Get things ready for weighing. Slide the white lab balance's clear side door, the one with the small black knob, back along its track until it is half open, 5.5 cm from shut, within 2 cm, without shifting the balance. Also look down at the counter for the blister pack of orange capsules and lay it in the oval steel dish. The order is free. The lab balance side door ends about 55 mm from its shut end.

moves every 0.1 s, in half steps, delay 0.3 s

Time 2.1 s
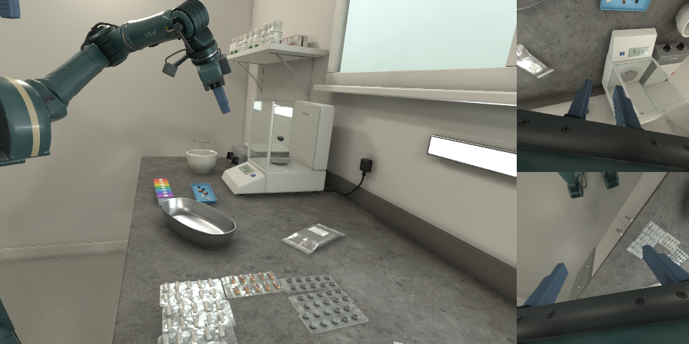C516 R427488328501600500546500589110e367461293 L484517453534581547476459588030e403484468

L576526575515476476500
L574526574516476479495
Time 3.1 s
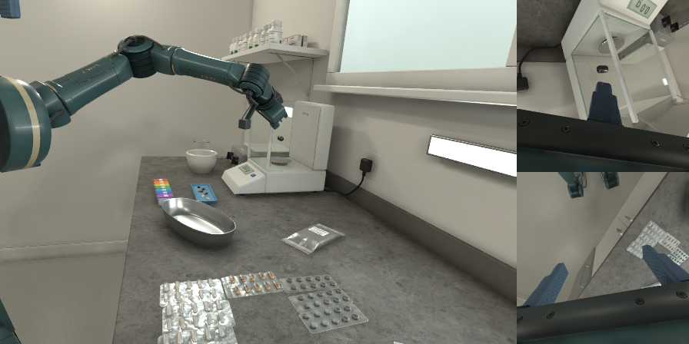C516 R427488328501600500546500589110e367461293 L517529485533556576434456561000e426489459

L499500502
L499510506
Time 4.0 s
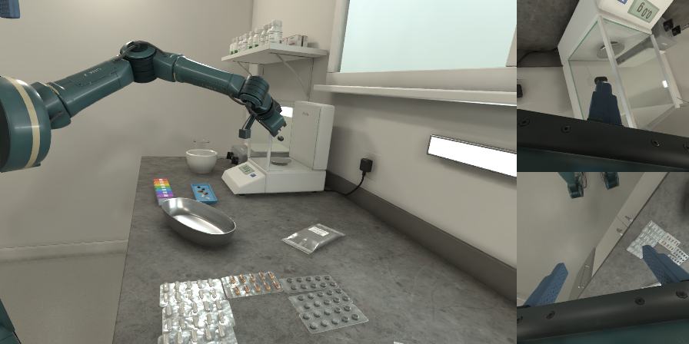C516 R427488328501600500546500589110e367461293 L517537490533556576434456561000e427493462

L528508520
L531502514
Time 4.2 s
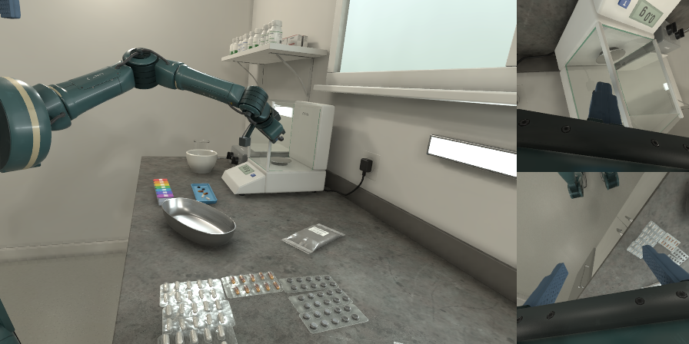C516 R427488328501600500546500589110e367461293 L518542494533555576433457561000e427496464

L533498511500500500500
L534498511
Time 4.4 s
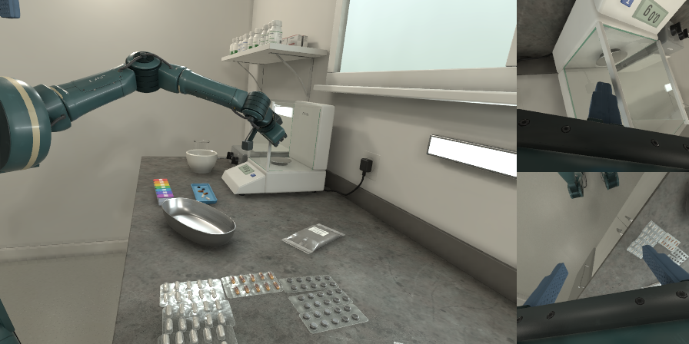C516 R427488328501600500546500589110e367461293 L520544497533555576433457561000e429498463

L534498511
L534498511
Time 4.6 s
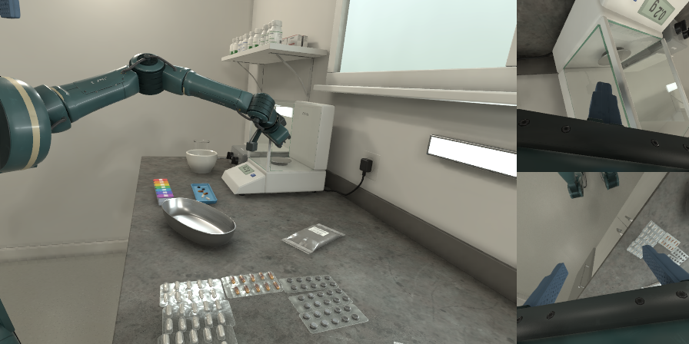C516 R427488328501600500546500589110e367461293 L523545499533556576433457561000e432499461

L532496512
L528496511
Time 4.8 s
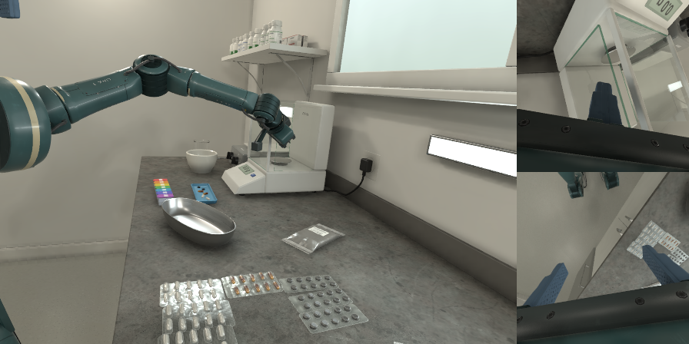C516 R427488328501600500546500589110e367461293 L526545500533556576433457560000e435500458

L521496507
L515496505
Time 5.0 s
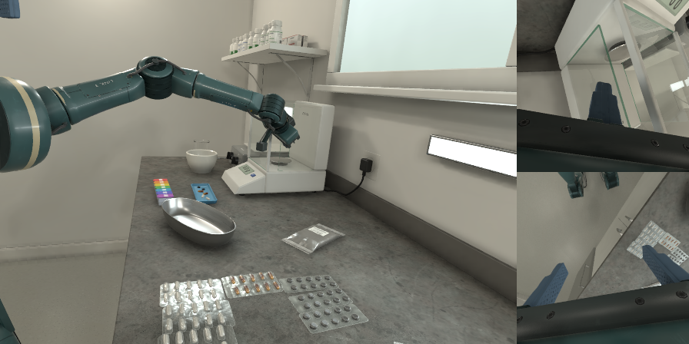C516 R427488328501600500546500589110e367461293 L530545501533556576433457560000e439501455

hold
hold
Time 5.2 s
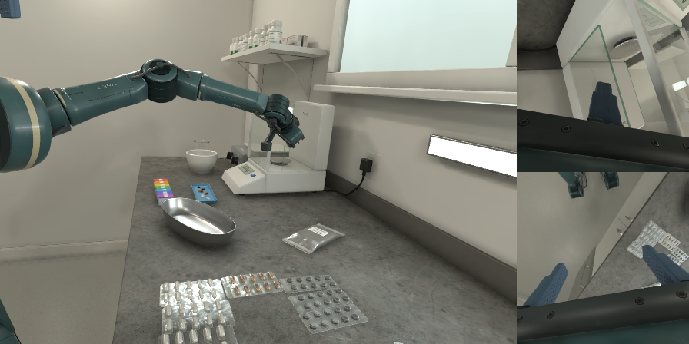C516 R427488328501600500546500589110e367461293 L533545502533556576433457561000e442503452

hold
L500496491
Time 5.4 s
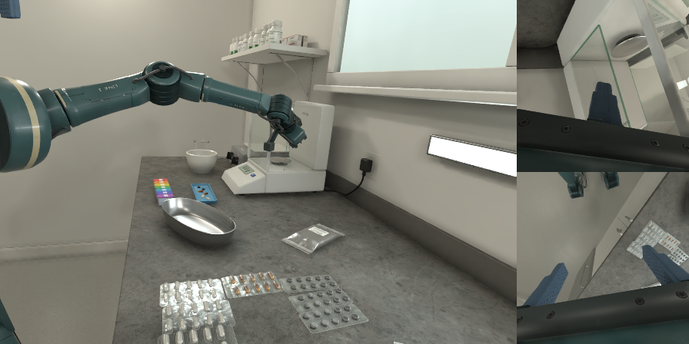C516 R427488328501600500546500589110e367461293 L535545503533556576433457561000e443504451

L497496479
L492500456500500500500
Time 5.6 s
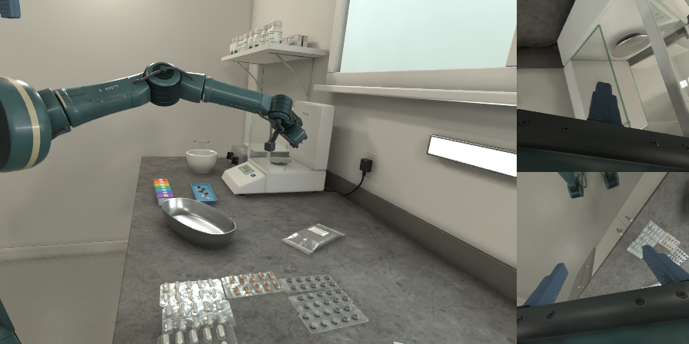C516 R427488328501600500546500589110e367461293 L535545503533556576433457561000e444504451

L485506438497500503510
L482510419491502505508
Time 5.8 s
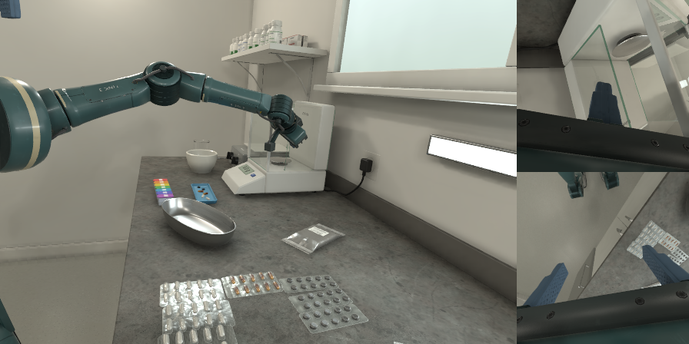C516 R427488328501600500546500589110e367461293 L535545502533556576433457561000e444504451

L480516405486504507512e484478506
L476520394482506511500e487484505
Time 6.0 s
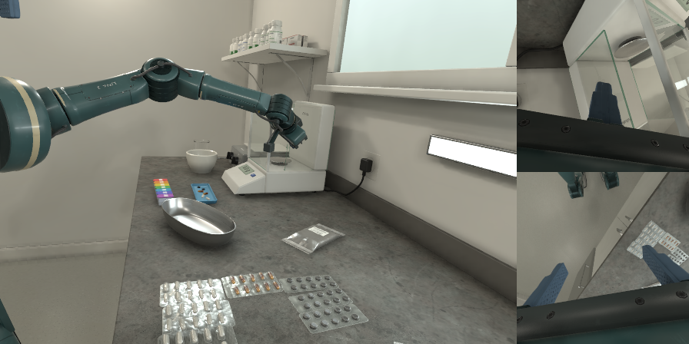C516 R427488328501600500546500589110e367461293 L534545496533556576433457561000e443502451

L475524392478508514513
L474528389475508515500
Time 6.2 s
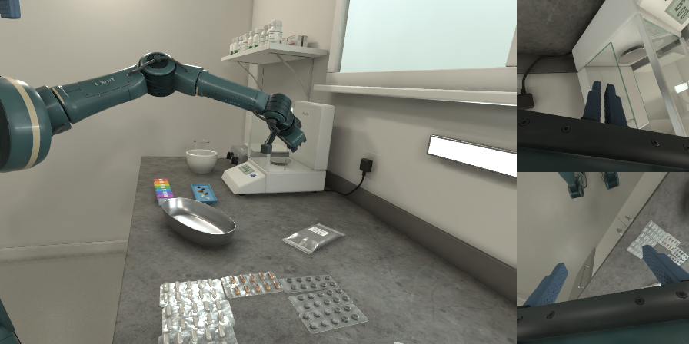C516 R427488328501600500546500589110e367461293 L532546487533559573435458563006e441499451

L474526389475508515508
L473526386475508515500
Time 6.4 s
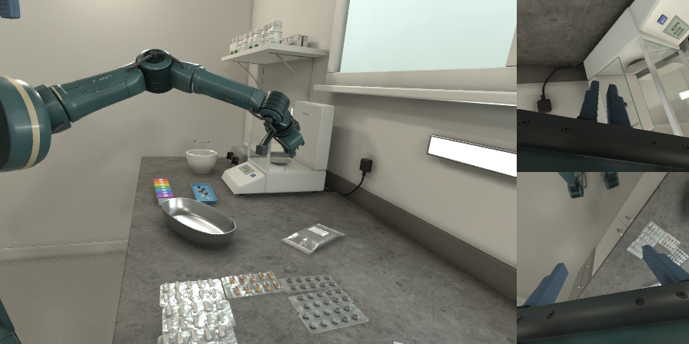C516 R427488328501600500546500589110e367461293 L529548476532566568439459568017e440497451

L472526388475508515507
L473526386476508513500
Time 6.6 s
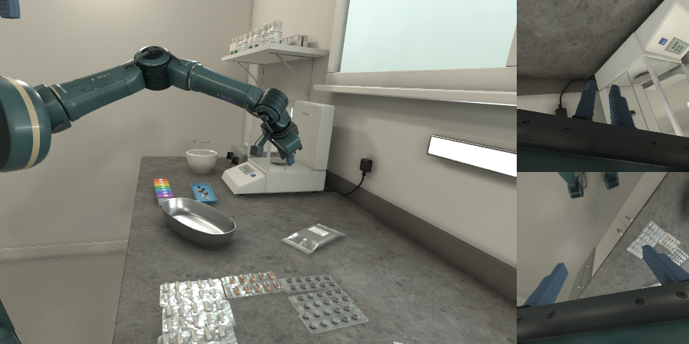C516 R427488328501600500546500589110e367461293 L526551464530573561443462573024e439495451

L473526386476508513507
L473526386475508515500e516502481
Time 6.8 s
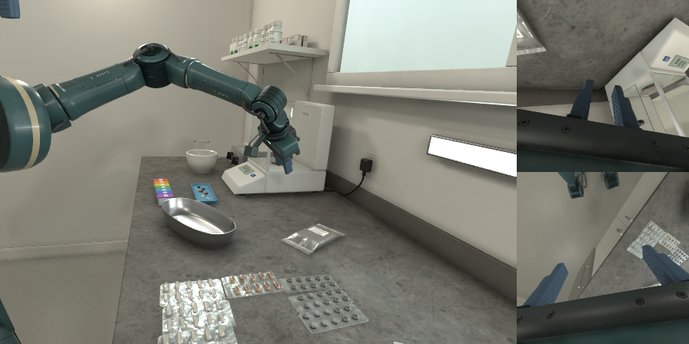C516 R427488328501600500546500589110e367461293 L523553455528578556446465576028e439494449

L473524386475508515508e517504477
L472524388475508515500e519504473
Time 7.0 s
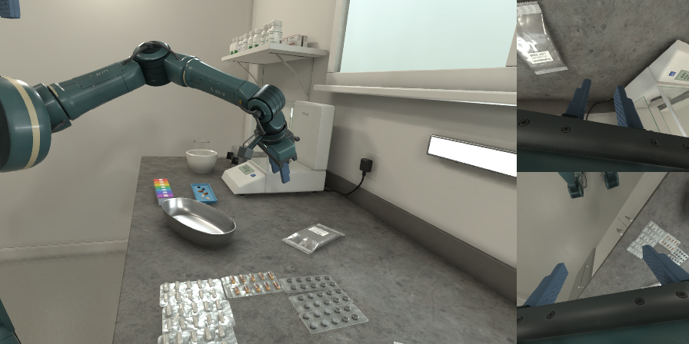C516 R427488328501600500546500589110e367461293 L519556440525585547451470582039e440493447

L472522388478510514507
L472522388476510513500
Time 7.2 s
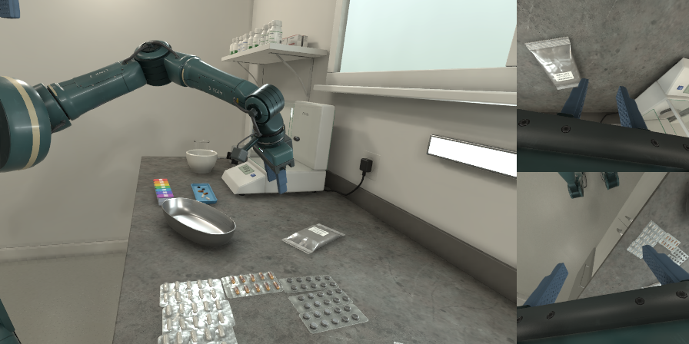C516 R427488328501600500546500589110e367461293 L517558430522589540454473585042e442493445

L473522386475508515508
L473522386475508515500
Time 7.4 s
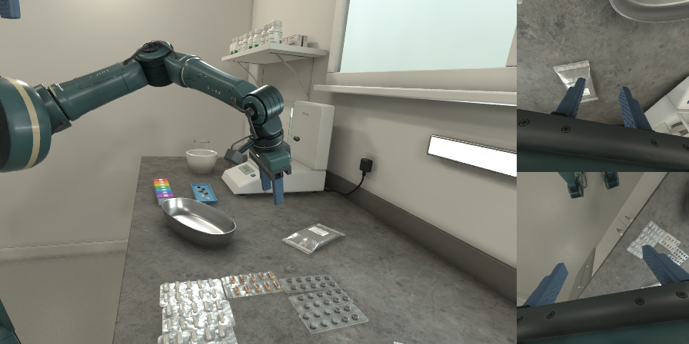C516 R427488328501600500546500589110e367461293 L513561415517594530459479589054e443493442

L474522389476508513505
L475518402479506512500
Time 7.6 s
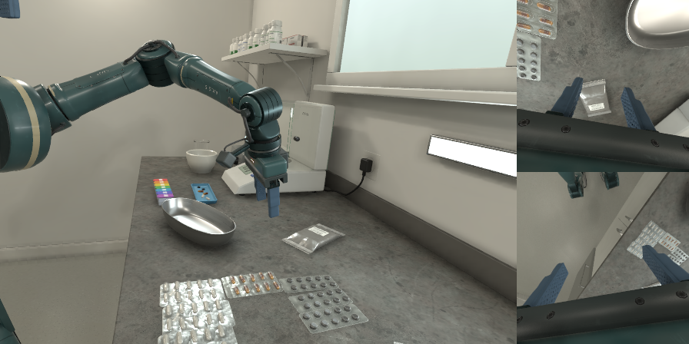C516 R427488328501600500546500589110e367461293 L510563406514596524463483591057e445493439

L479514417482506509500
L486510440486506507500
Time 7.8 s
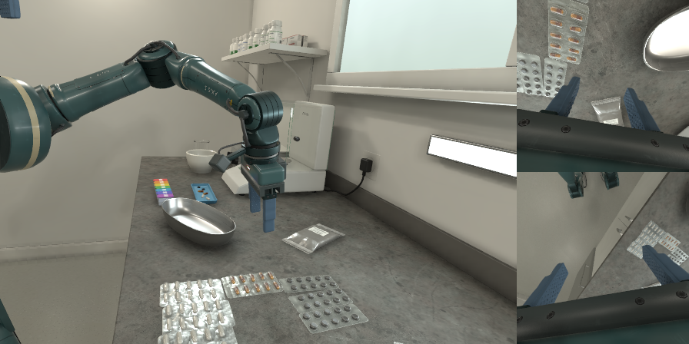C516 R427488328501600500546500589110e367461293 L506566391508599513467490594069e448493434

L491508463491504505500
L495504482
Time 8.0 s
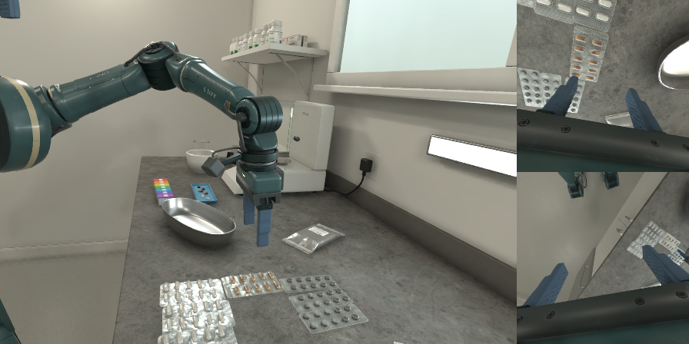C516 R427488328501600500546500589110e367461293 L503567381503600506469495595070e450494430

L498502495499500502503
L500500500
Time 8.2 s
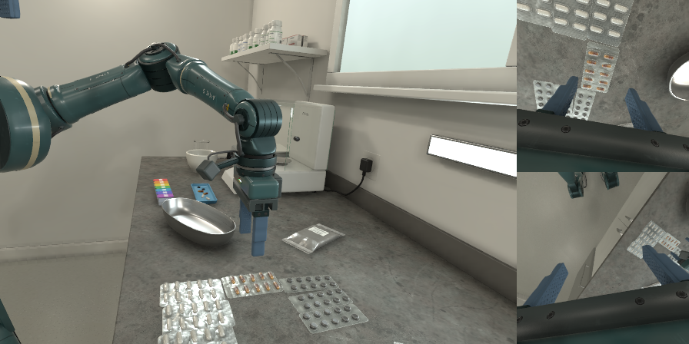C516 R427488328501600500546500589110e367461293 L502568376502600502471498596070e451495427

hold
hold
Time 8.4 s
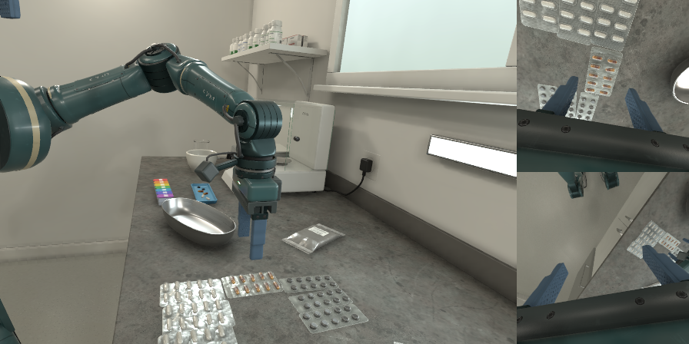C516 R427488328501600500546500589110e367461293 L501569374501600501472499596070e451495426

hold
L504514502
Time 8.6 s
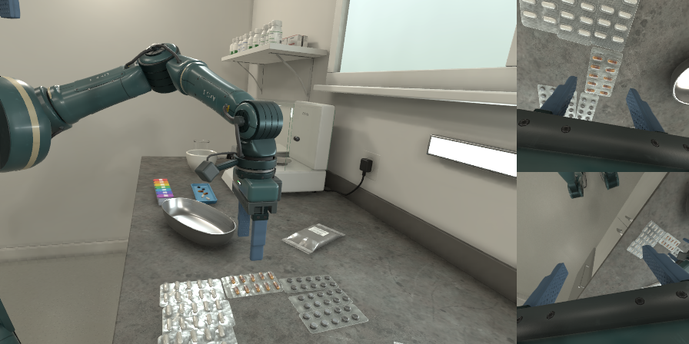C516 R427488328501600500546500589110e367461293 L501569374500600501472499596073e451496426

L509532504498500499497e507518503
L512556508e513530501
L515570507500498500497e515534496
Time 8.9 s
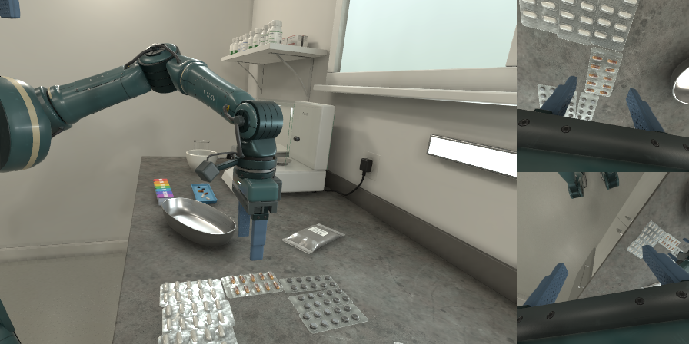C516 R427488328501600500546500589110e367461293 L502569374500600501472500596073e451496426

L513566506
L507550503500500500497
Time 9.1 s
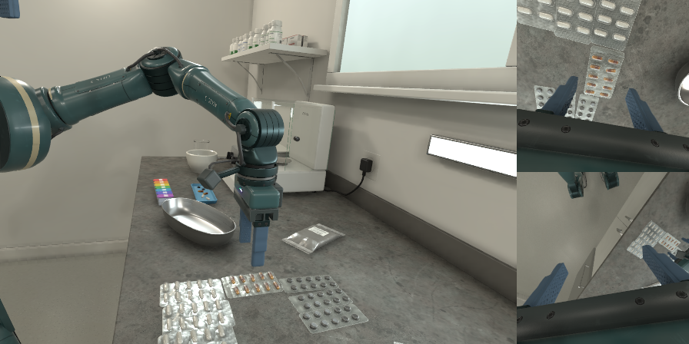C516 R427488328501600500546500589110e367461293 L503573375500600500471500596070e452497426

L502532501
L500520500
